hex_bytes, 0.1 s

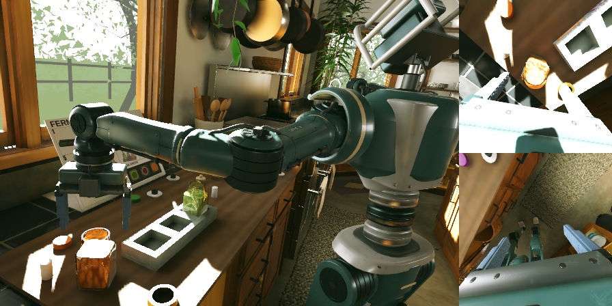R 494 222 1135, 0 100 0, 90 0 43, 110. L -235 326 517, 0 100 0, 98 0 18, 104. Base. Camera 476, 3 28 96, 99 -11 0

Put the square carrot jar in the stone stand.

80080080080080080000080080189980080088E0E9800800800
